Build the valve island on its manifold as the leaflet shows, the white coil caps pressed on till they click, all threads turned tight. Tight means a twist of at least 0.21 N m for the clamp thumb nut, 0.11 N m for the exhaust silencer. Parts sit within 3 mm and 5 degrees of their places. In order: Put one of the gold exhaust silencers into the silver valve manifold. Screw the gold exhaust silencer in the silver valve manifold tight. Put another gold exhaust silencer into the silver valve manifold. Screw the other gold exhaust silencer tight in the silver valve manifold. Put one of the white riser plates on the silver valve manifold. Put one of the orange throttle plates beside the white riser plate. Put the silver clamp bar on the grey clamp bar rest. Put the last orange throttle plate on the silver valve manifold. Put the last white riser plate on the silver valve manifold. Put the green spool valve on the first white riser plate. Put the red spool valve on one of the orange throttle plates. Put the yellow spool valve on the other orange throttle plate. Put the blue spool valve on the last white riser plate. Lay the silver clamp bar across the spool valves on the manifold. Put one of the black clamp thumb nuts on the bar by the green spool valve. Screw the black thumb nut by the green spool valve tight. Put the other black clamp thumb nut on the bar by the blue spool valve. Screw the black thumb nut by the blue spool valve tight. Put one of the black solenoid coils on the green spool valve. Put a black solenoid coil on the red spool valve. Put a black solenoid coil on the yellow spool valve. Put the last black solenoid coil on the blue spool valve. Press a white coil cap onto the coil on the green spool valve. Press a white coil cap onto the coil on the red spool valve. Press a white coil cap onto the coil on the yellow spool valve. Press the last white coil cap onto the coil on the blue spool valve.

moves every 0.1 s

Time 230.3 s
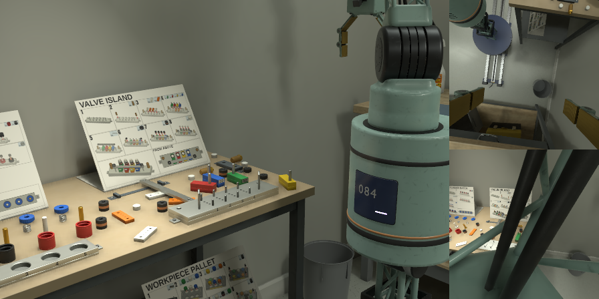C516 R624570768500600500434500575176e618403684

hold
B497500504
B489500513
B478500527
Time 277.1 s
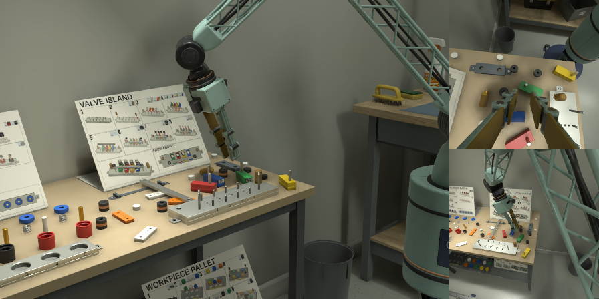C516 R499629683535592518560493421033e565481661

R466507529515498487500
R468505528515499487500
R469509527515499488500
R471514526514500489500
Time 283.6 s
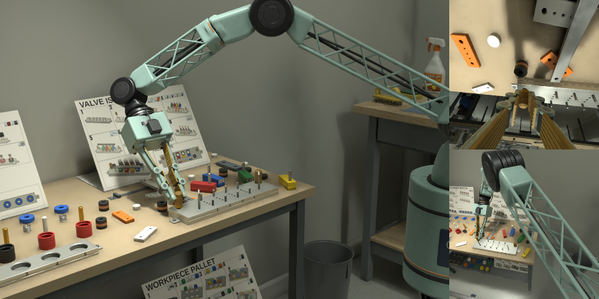C516 R464639617542571444580500559020e532523659

R500501500
hold
hold
R500501500500500501513
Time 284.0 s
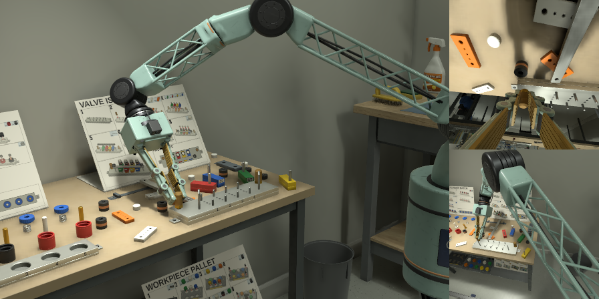C516 R464639617542571444580500559020e532523659

hold
R500501500500500500500
hold
hold
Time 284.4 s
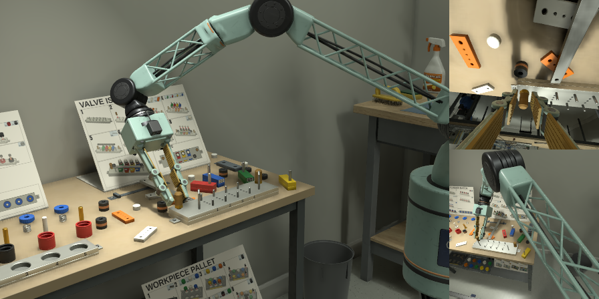C516 R464640617542571444580500559034e532523660

hold
R500500500500497501500
R501500500501491501500
R501500499502482503500
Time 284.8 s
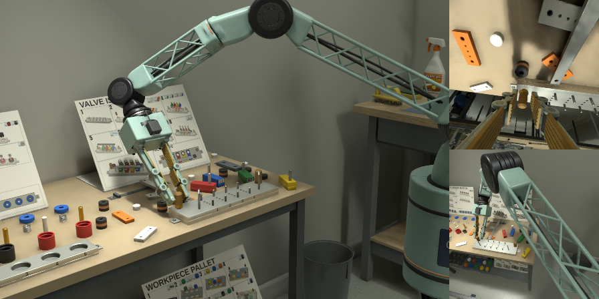C516 R464640617545572448575501566034e531524658

R501500499504470505500
R502499499505462506500
R502500498505458506500
R503500499505456507500
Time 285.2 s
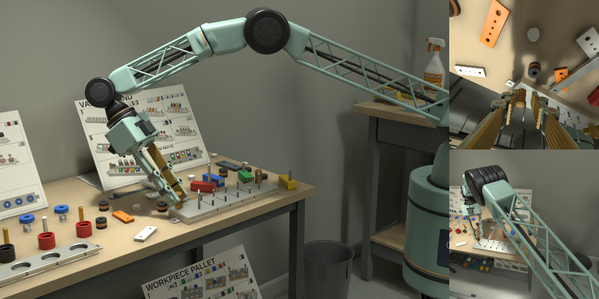C516 R464639616557579480531502595035e527532644

R504500500503455508500
R504500502501455509500
R503499504501456509500
R502499504500455509500
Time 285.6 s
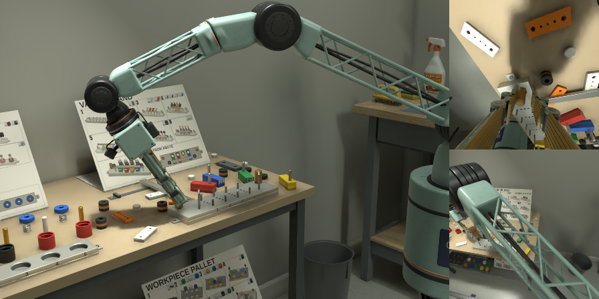C516 R465639615551585511476502597036e531528626

R501498504498455509500
R501499505496455508500
R501499505495456508500
R500498504494456507500
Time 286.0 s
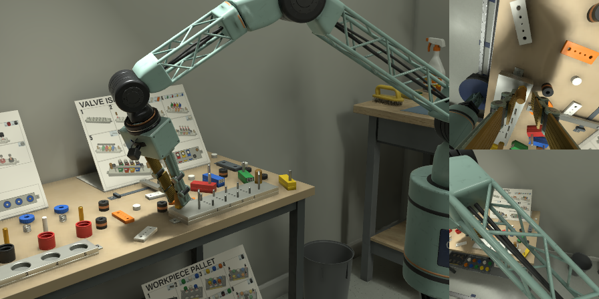C516 R465639615524592532418502557035e544510617

R499496502492456506500
R499497502491456504500
R500498501491456503500
R500498499491458502500
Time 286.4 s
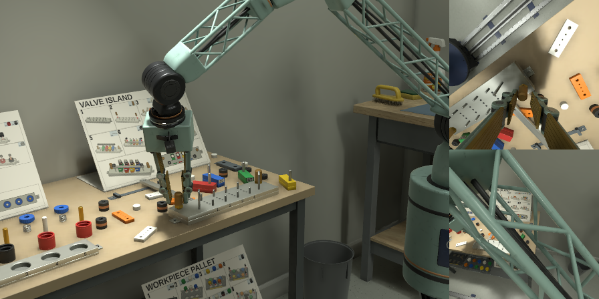C516 R465639615501596529400502496034e558494618

R500497498491462500500
R500497499492465498500
R501499498492467497500
R501499498493468497500
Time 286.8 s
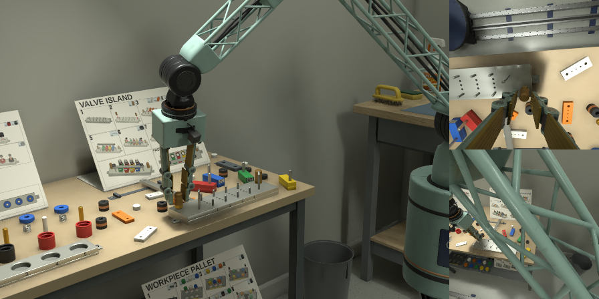C516 R466638614492598517415502447034e564485624

R501499499493469497500
R501499499494469496500
R501498499495468495500
R501499498496468494500
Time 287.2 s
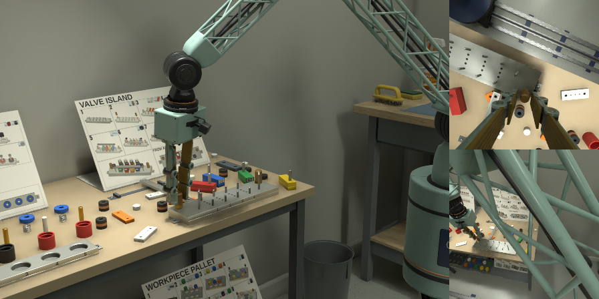C516 R466637614493600506449502414034e565483628

R501500499496467493500
R501500498496470494500
R501500499497477495500
R500499500498485497500
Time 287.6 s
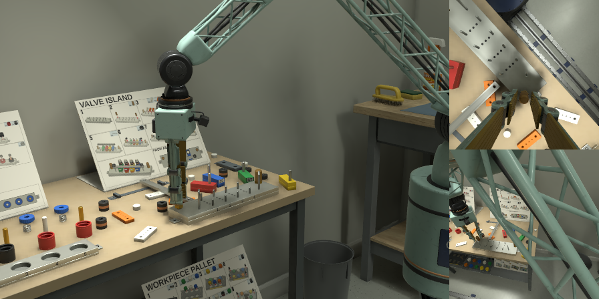C516 R466637613499600501486500401034e563485631

hold
hold
R500500499500500500500
hold
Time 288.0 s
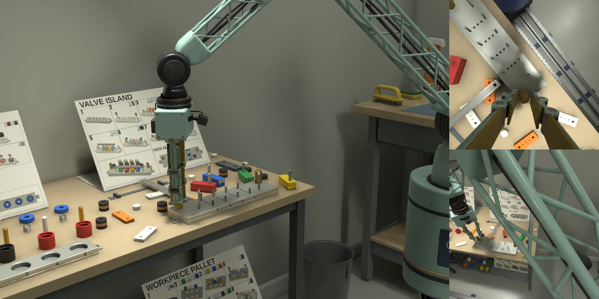C516 R466637613500600500489500401034e562486631

R500500500500500500466
hold
hold
hold
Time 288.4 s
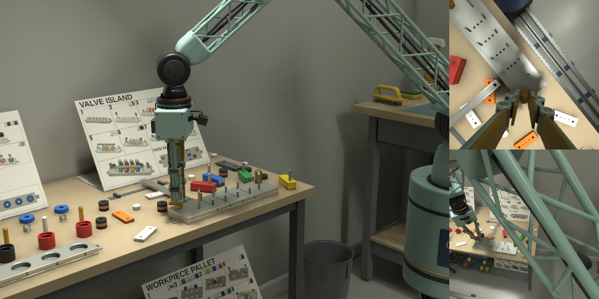C516 R466637613500600500489500401021e562486632

hold
hold
R501500500500507500500
R501500500500522500500
R500500500500535500500
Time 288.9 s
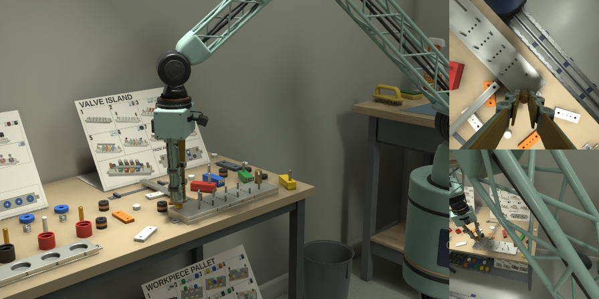C516 R466637613500600500482500402020e562486632

R500500500500541500500
R500500500500541500500
R500500499500541500500
R500500499500541500500
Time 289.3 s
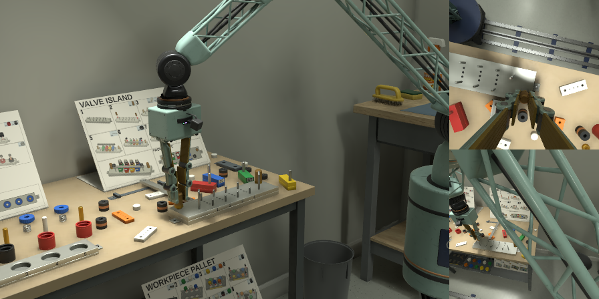C516 R466637613500600500425500434020e562486631

R500500499500541500500
R500500500500541500500
R500500500500541500500
R500500499500541500500
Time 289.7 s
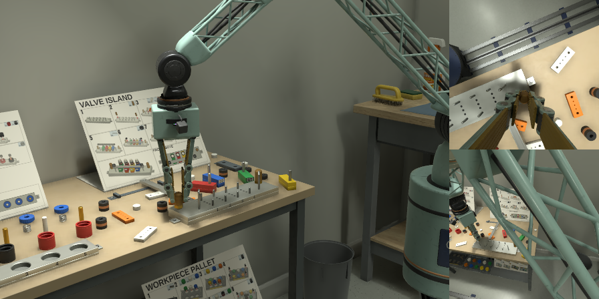C516 R466637613500600500401500490020e562486631

R500500499500541500500
R500500499499541500500
R500500499499541500500
R500500499500541500500
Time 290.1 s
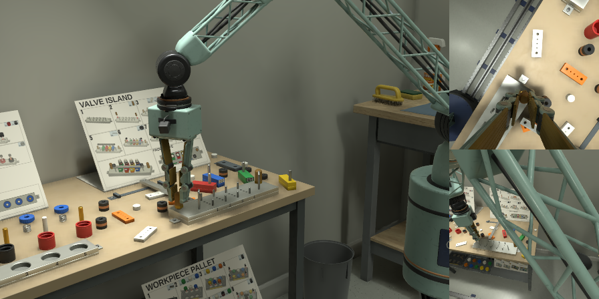C516 R466637613500600500409500542020e562486631

R499500499500541500500
R499500499499541500500
R499500500499541501500
R499500499500541501500
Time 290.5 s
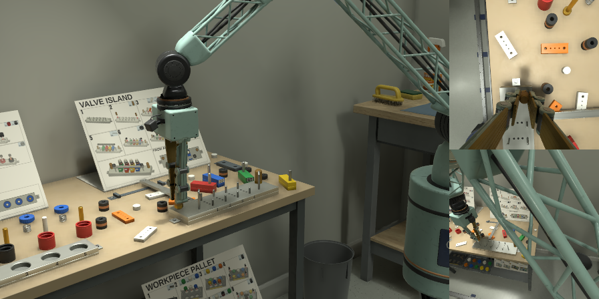C516 R466637613500600500449500586020e562486631

R499500499500541500500
R499500500500541500500
R499500500500540501500
R499500500500541501500
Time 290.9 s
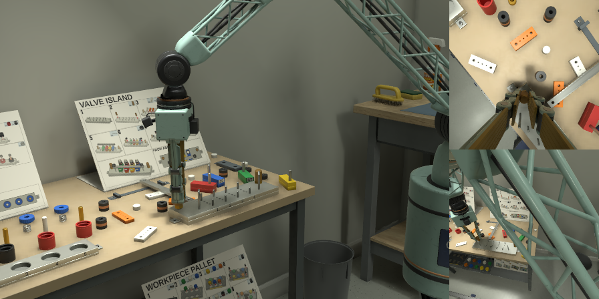C516 R466637613500600500515500599020e562486631

R499500500500541500500
R499500500500541500500
R499500500500541501500
R499500500500541501500
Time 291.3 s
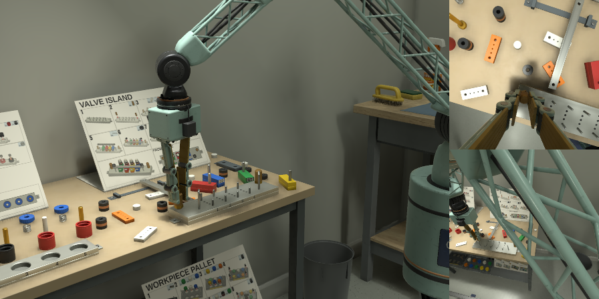C516 R466637613500600500563500577020e562486631

R499500500500541500500
R499500500500541500500
R500500501500541501500
R500500501500541501500
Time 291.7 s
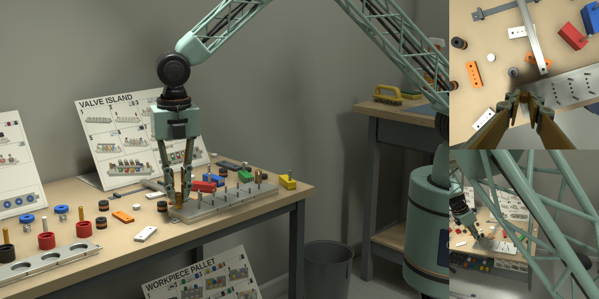C516 R466637613500600500598500520020e562486631

R500500501500541500500
R500500500500541500500
R500500500500541500500
R500500500500541500500
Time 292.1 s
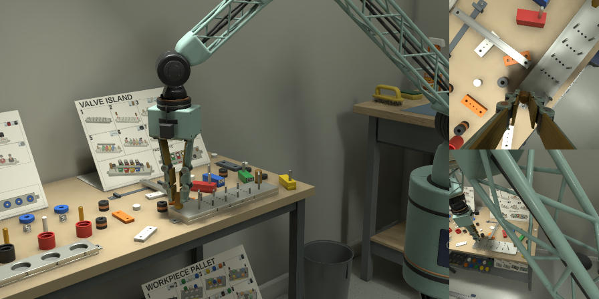C516 R466637613500600500592500460020e562486631

R500500501500541500500
R500500501500541500500
R500500500500541500500
R500500500500532500500
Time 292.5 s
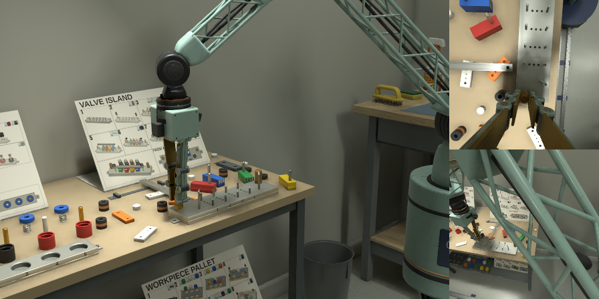C516 R466637613500600500552500415020e562486631

R500500500500515500500
hold
hold
R500500500500500500510
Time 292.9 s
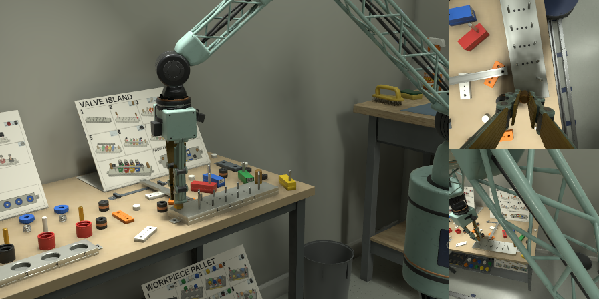C516 R466637613500600500540500408020e562486631

hold
hold
hold
hold
